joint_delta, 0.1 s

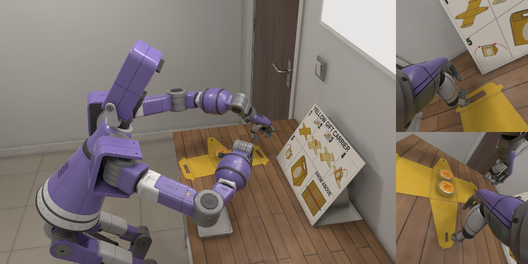R joints 100 39 -67 96 79 -64 -9, 563 -63 35, 0 0 -100, 49 87 0, 48, tips 15 4 125, 15 90 126, 6 44 74, -10 40 65. L joints 115 22 -75 67 52 -71 47, 714 91 78, 1 0 -100, -100 -1 -1, 13, tips 17 -27 107, 18 -68 108, 6 -43 74, -10 -40 66. Torso joints 332. Base. Camera 94 -1257 1065, 20 82 -54, 96 -26 -4

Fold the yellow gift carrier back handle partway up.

R490500498497494509496503t500497500i500502500m500500501r500500500 L482488495481482525501503t500504500i500502500m500499500r500500501
